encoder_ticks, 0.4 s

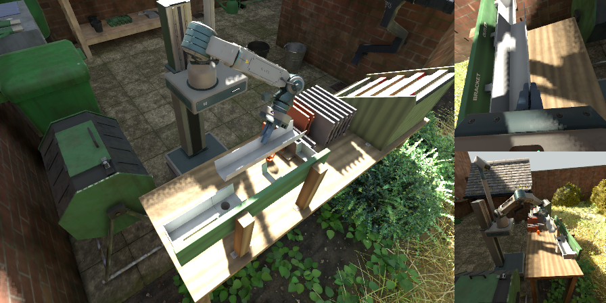R joints -143 -56 -113 105 -90 93 -22, 588 -70 296, 15 -64 -75, -97 4 -22, 2. Torso joints 577. Base. Camera 1015 -572 965, -52 40 -75, 60 80 1
420,1407,767,3247,1028,3103,1794,2,577,0,0,2048

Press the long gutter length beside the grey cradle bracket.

356,1343,720,3104,984,3091,1729,0,577,0,0,2048
